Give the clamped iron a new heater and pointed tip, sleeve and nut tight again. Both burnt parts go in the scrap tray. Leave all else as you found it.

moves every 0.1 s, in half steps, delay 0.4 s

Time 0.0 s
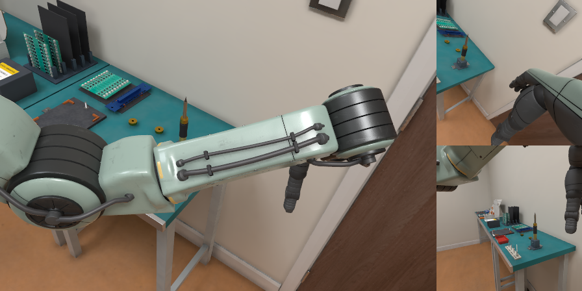C543 R550617356500600500525500597115t519487648i527625649m505626650r484626645e466582316

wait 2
Ri501500500m501500500r500488501
Ri502500500m502500500r500451492
Ri503500500m502500500r502430465
Rm502500500r503439437
Rr504471444
hold
Rr500500491
Ri500499500
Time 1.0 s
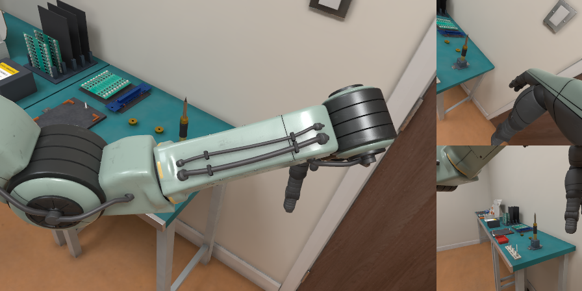C543 R550617356500600500525500597115t519487648i529625649m507626650r483578637e466582316

R491492510500504500500t500504501i500494501m500496500
R476480523500508500500t500507501i500491501m500493500
R461468541500512500500t500510501i500489500m500490500
R449458556500518500500t500510500i500489500m500489500
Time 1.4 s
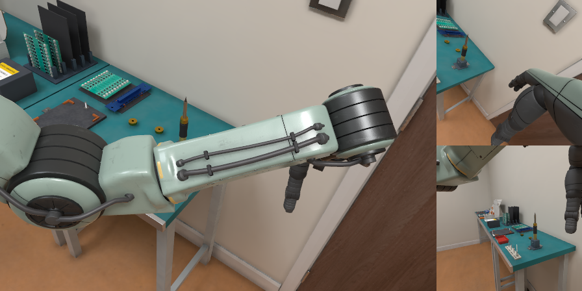C543 R550616356500600500525500597115t519487647i530625649m508626650r487549581e466582316

R442452565500522500500t500510500i500490500m500489500
R438452566500522500500t500511500i501490500m500489500
R437458568501524502500t500511500i501489500m500489500
R436464571501526502500t500512500i500489500m500489500
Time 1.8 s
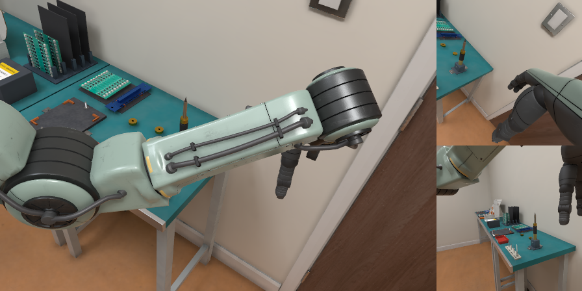C543 R546612361500600500531500595104t520494649i530615650m508619650r487549580e462586318

R434470572498528501500t500511500i500489500m500489500
R432476572498530501500t500510500i500489500m500489500
R433480574501530502500t500510500i500495500m500489500
R431488575501532502500t500509500i500495500m500495500
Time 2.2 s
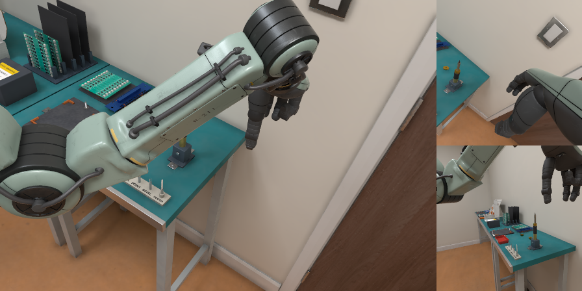C543 R532602376500600500547499588077t520507649i531602650m508605650r487549580e453592326

R433498574500534500500t500502500i500496500m500495500
R433512574500534500500t500503500
R435528569500532500500t500502499r500500499
R443546562500530500500t501515497i499493498m500493498r500500497
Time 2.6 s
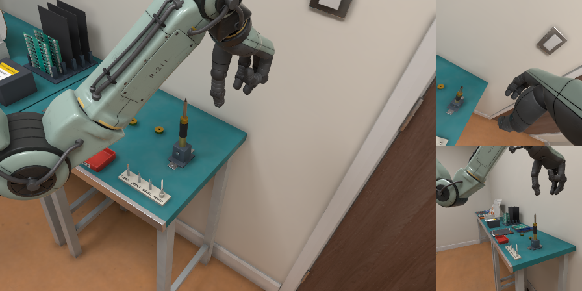C543 R517596392500600500566500575051t520520649i531589650m508591650r487549580e444595335

R457550547500524500500t500502500i500501500m500499500r500500499
R471542531500514500500t500507499i500497499m500496499r500500499
R484528516500508500500t499494502i500504501m500503501r500500501
Rr500500501
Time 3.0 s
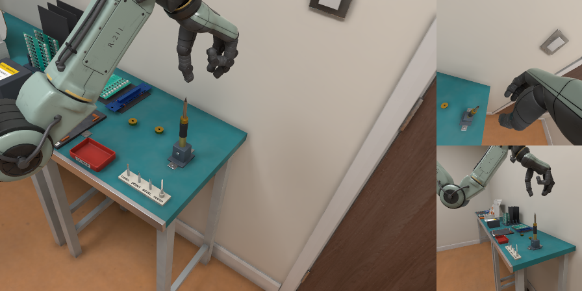C543 R503599408500600500583500555042t520525649i531585650m508586650r487549580e432598345

hold
R500500500t500498500
Rt500502500
R500504500500504500500t500505500i500496500m500496500
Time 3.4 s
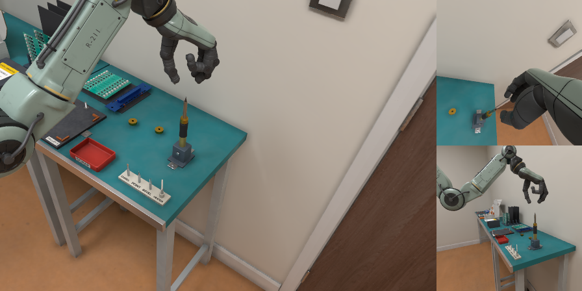C543 R495608416500600500590500543032t520532648i531583649m508583649r487549579e425601346

R501512502500512500500t500506499i500498499m500498499
R501520502500522500500t501517496i500492498m500492498r500500498
R501526504500532500500t500501500i500498500m500498500r500500501
R501530504500536500500t501505499i500498500m500498500r500500499
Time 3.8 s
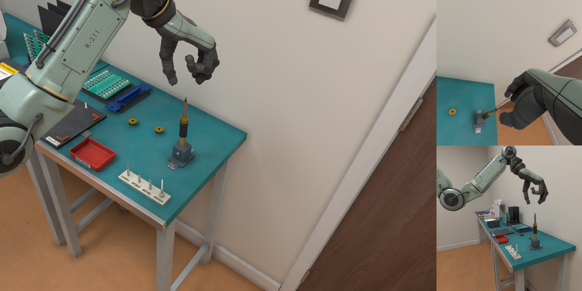C543 R495608416500600500590500543039t519528649i530586650m508586650r487549579e425601346

R501532504500536500500t501513496i499493499m500493498r500500497
R501532504499536498500t500495501i500500501m500501501r500500501
R501532504499538498500r500500502
R499532504500538500500
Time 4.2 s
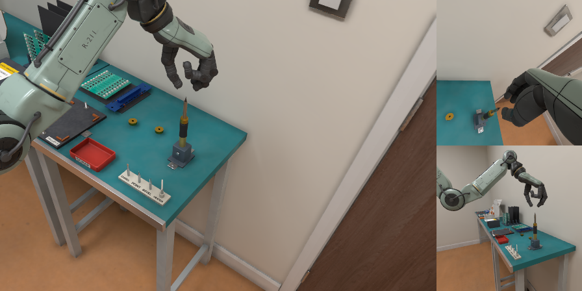C543 R496613417500600500597500524023t520538647i530580649m508580649r487549579e423601347

R501534502500536500500
R501534502500536500500
R500536500500536500500
R498536501500536500500
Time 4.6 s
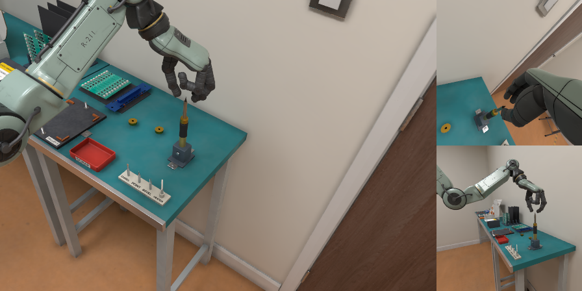C543 R496621417500600500600500495026t520535648i530580650m508580650r487548580e421600350

R498536501500536500500
R498536501500536500500
R500534500500536500500
R500528500498530501500
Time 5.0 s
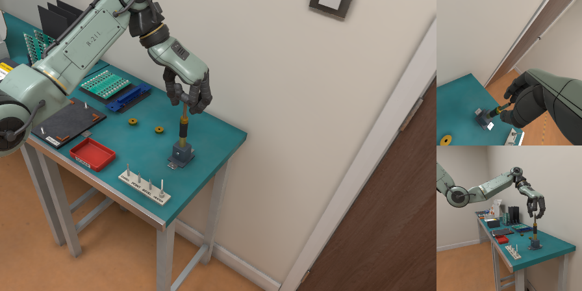C543 R496629418500600500595500468030t520532649i530580650m508581650r487549580e421598354

R500520500500522500500
R500512500500512500500
R500504500
hold
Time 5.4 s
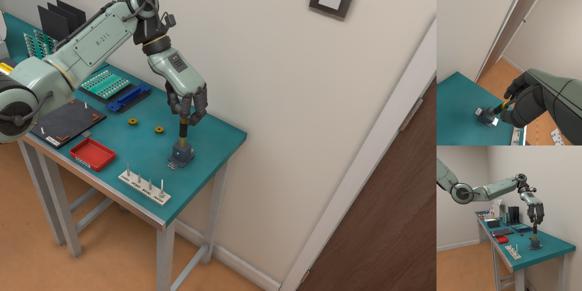C543 R496636418500600500582500443030t520532649i530580650m508581650r487549580e423595359

R499500498500500500500
Rt500501500i500498500m500499500
R500500500t500502500
R501500502t500508499i500496499m500496499r500500499
Rt500502500i500497500m500498500r500499500
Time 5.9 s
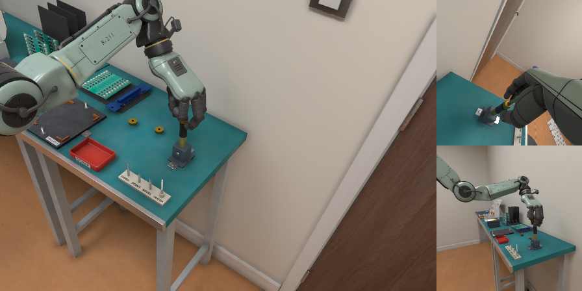C543 R496639418500600500577500437030t520532649i530580650m508581650r487549580e424593361

Rt500504500i500495500m500495500r500499500
Rt500503500i500496500m500496500r500500501
Ri500494500m500495500
Rt500504500i500494500m500495500r500501500
Rt500503500i500499500m500495500
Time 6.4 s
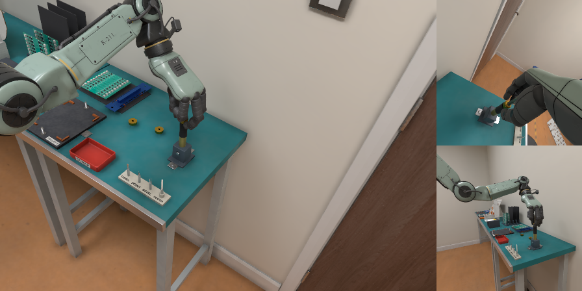C543 R496639418500600500577500437022t520537648i530577650m508578650r487548580e425592361

R500502500t500501500i500501499m500495500
Rt501509497i499492498m500496498r500500499
Rt502522492i498485495m500491495r500500496
Rt502525490i498484495m500489494
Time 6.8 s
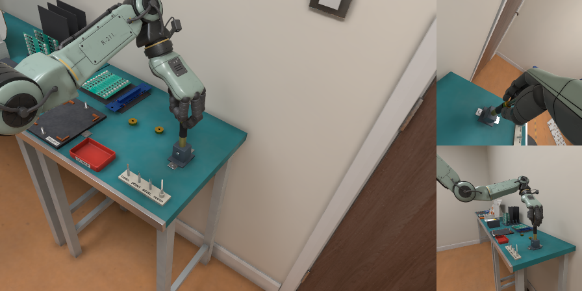C543 R496639418500600500577500437014t520539648i531572651m508573650r487548580e425592361

R500500500500494500500t502525491m499488495r500500496
R500498500500484500500m499488495r500500497
R500500500500466500500r500500497
R499500498500444500500t502526490i496487495m500488494r500500497
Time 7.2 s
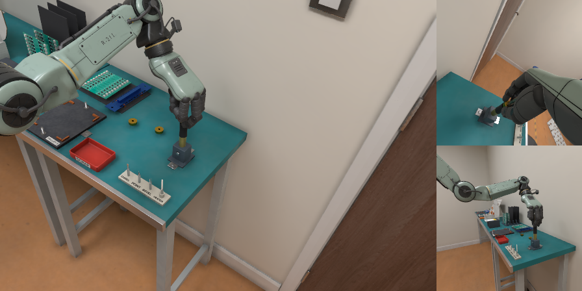C543 R496639418500600500577500437010t520541648i531570650m508571650r487549579e425592361

R499500498502432499500r500501497
R499500498502426499500t503529488i496485494m500487493r500501497
R499500498500426500500t503532486i497484494m499485493r500501497
R499500498500426500500t503533485i497483493m499484492r500501497
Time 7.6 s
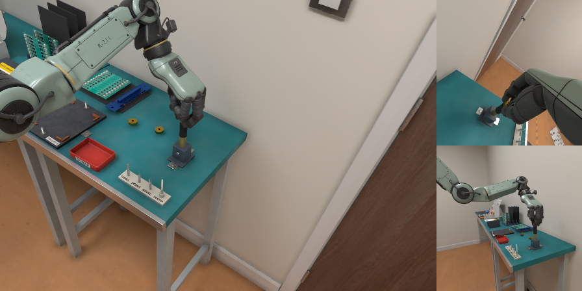C543 R496639418500600499585500448008t520542648i532568650m507570649r487549574e423595358

R501500497502428499500
R501500497503432501500t503532486r499501498
R502500499503434501500t503531487i495485494m500485493r499501499
R502500499500436500500t502529487
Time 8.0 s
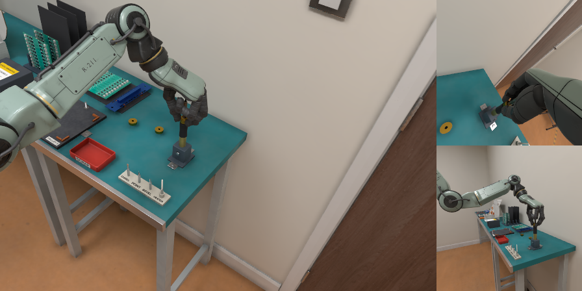C543 R496639418500600499600500500008t520542648i531568650m508570649r487550570e418604346

R502500499500436500500t502529488i496486494m500486493
R502500499501436502500t502527489m500487494
R502500499503436501500i497486494
R502500499503436501500t502526490i497487495
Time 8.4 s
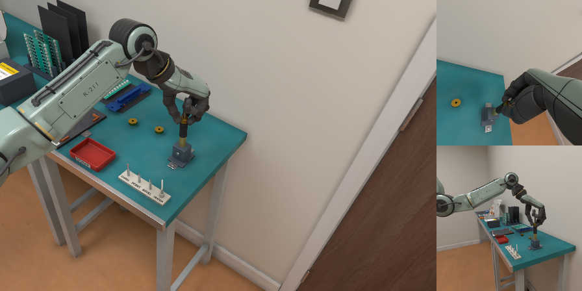C543 R496639417500600500586500551007t520543648i532568650m507570649r486551568e418607337

R503500501501434502500m499488494
R503500501500430500500
R503500501500428500500
R503500501499426503500
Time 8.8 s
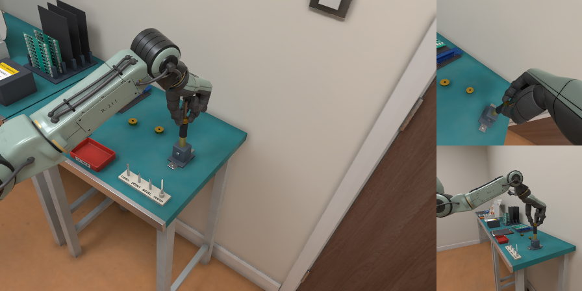C543 R496639417500600500552500586008t520542648i531568650m508570649r486551568e422606335

R503500503499424503500t502528488i497486494m500487494
R503500503501424502500t502529488i497485494
R503500503501426502500t502530487
R501500504498428501500
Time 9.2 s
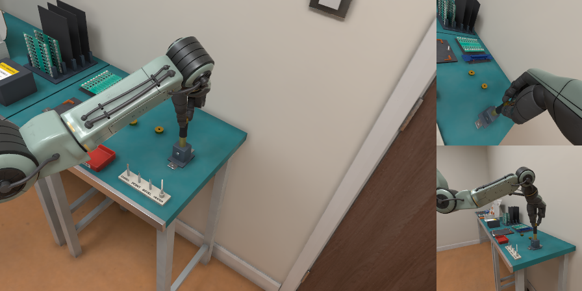C543 R496639417501600500502500600008t520542648i531568650m507570649r486551568e433601337

R501500504498434501500m500487493
R501500504501444502500t501528488m500487494
R499498503500456500500t500514495i498493497m500494497
R499498503498472501500t500499500i500499500m500500501
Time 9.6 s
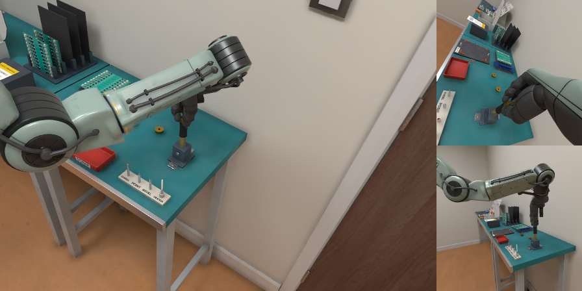C543 R496639417500600500447500585007t520543648i531568650m507570649r486551568e447589345

R499500504498486501500i500501500m500501500
R499500503
Rt499500500i500501500m500501500
Ri500501500m500502500
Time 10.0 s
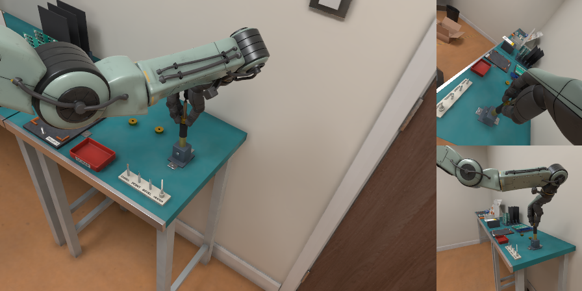C543 R497639417500600501416500555007t520543648i532568650m507570649r486551568e456576354

Rt499496500i500506500m500506500r500499501
R500500500500504500500t499494500i500509500m501507500r500498506
R500500500500510500500t499494500i499507500m501505501
R500500500500522500500t499498500i499503500m501502500r501499507
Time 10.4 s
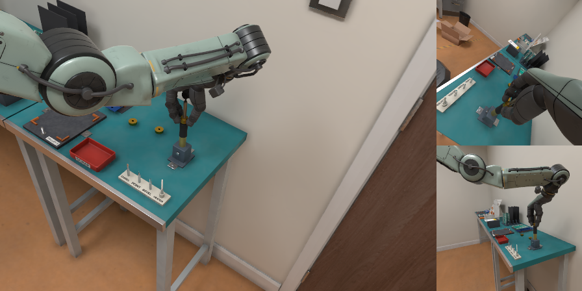C543 R497639417500600500413500549012t521540648i532570650m507571649r486551568e457573356

R500498500500538500500m501500500r501499506
R497500499500552500500r501499506
R497500499500562500500
R497500499500570500500r500500502
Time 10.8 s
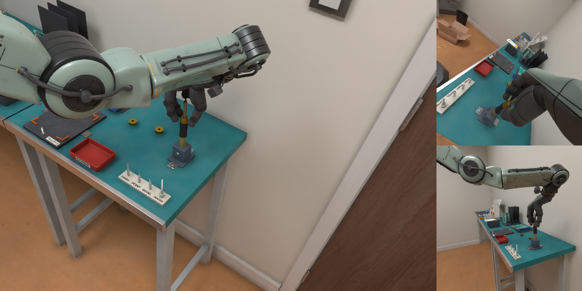C543 R497639417500600500415500552024t520534649i532578650m507578650r486549572e457575355

R499500498500574500500
R499502498500576500500
R498502501502574499500
R498500501502572499500
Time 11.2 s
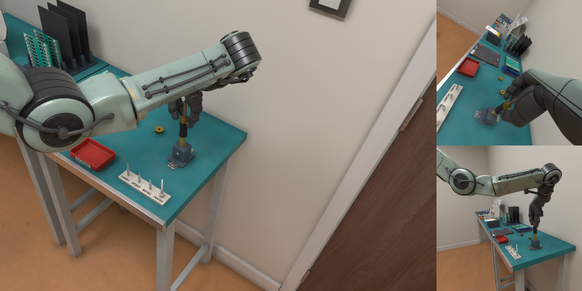C543 R497639417500600500440500580025t519534649i531578650m508578650r487548579e449587347

R498500501499572498500
R498500501499570498500
R498502501500566500500
R498502501500564500500
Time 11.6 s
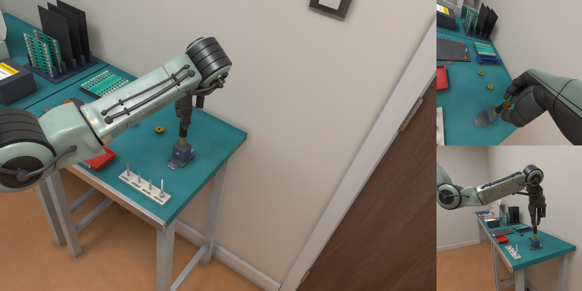C543 R496639417500600500494500600024t519534649i531578650m508578650r487548580e435600338

R499502503499564498500
R499500503497564499500
R498500501498562501500
R499502503498564501500
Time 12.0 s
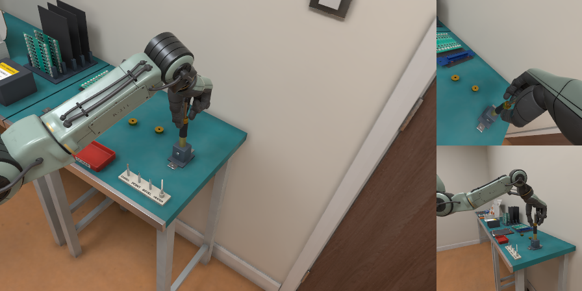C543 R496639417499600500546500589024t519534649i531578650m508578650r487548580e424606335

R499502503497566499500
R499502503497566499500
R499502503498568501500
R499500503498572501500t500503500i500496500m500497500
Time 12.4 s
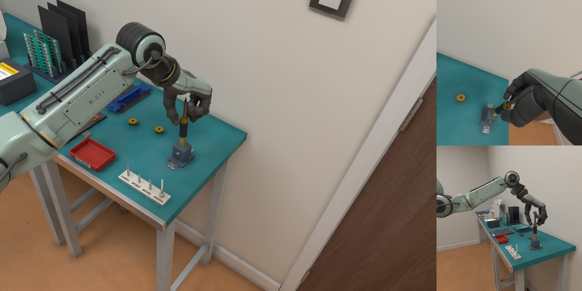C543 R496638417499600501582500557024t519534649i531578650m508578650r487548580e418607336

R501500502498574501500t500505500i500495500m500495500
R501500502498574501500i500495500
R499500503498572501500t500504500i500494500m500495500
R499500503498560501500t500504500i500495500m500495500
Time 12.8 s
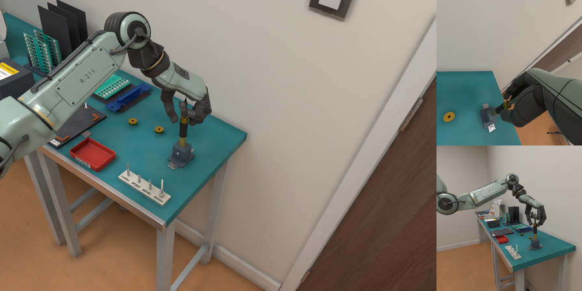C543 R496639417500600501600500508024t519534649i531578650m508578650r487548580e417605343

R500498500496540501500t500504500i500494500m500501500
Rt500502499i499497499m500498499
R498500501498492501500t501510497i498495498m499494497r500500497
R497500499500468500500t502515495i498493497m499491497r500500496
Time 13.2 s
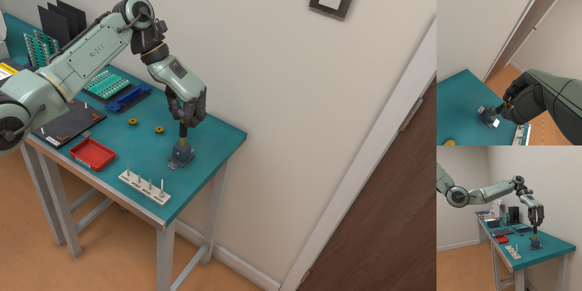C543 R496639418500600501589500453015t520539649i531572650m508573650r487548580e422597356

R497500499500448500500t502515495i498492497
R499500498500434500500t501516495i498491497m500492497r500500496
R499500498500426500500t501518494i498490496m500492496
R499500498500424500500t501519493i498489496m500491496r500500497
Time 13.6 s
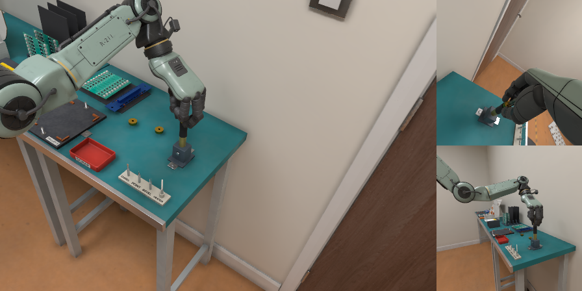C543 R496639418500600500581500441011t519540648i531570650m508572650r487549579e424594360

R499500498502426499500r500500497
R499500498502428499500i498490496r500501497
R499500498501430502500
R500500500501434502500t500518493r500501497
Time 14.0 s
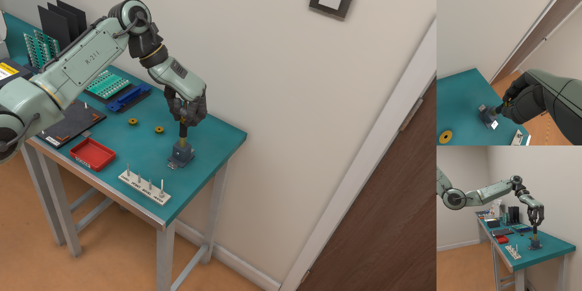C543 R496639418500600499599500484009t520542648i531570650m508571650r487549574e419602349

R502500499502436499500
R502498499502436499500
R500498500503436501500r499502499
R502500499501436502500
